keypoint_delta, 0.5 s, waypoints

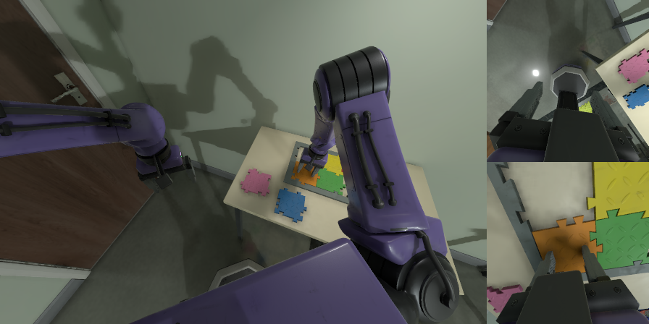R 288 614 420, 0 100 0, 92 0 -39, 54. L -200 412 243, 0 100 0, 95 0 31, 94. Base. Camera 639, 0 79 61, 100 0 0

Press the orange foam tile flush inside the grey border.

R500501500500500499500499499 L500500500 B500500500
